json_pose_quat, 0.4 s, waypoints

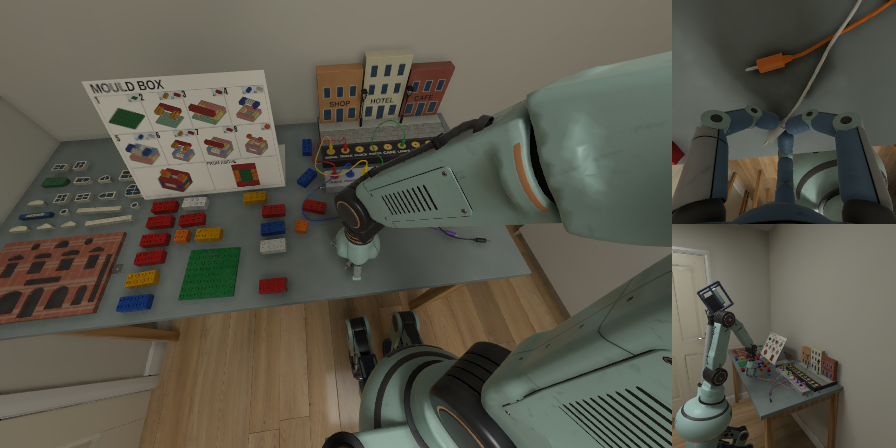R 246 131 18, 0 0 -100, -62 -79 0, 8, tips 0 -15 132, 8 6 130, -9 7 130. Base. Camera 51 202 552, 49 -6 -87, -12 -99 0
{"arm": {"position": [0.246, 0.131, 0.018], "rotation": [0.002, 0.945, -0.327, -0.001], "gripper": 0.008, "thumb": [0.000, -0.015, 0.132], "index": [0.008, 0.006, 0.130], "middle": [-0.009, 0.007, 0.130]}, "base": [0.000, 0.000, 0.000]}

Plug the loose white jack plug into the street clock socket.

{"arm": {"position": [0.246, 0.131, 0.032], "gripper": 0.000, "thumb": [0.000, -0.010, 0.129], "index": [0.006, 0.004, 0.127], "middle": [-0.006, 0.003, 0.127]}}
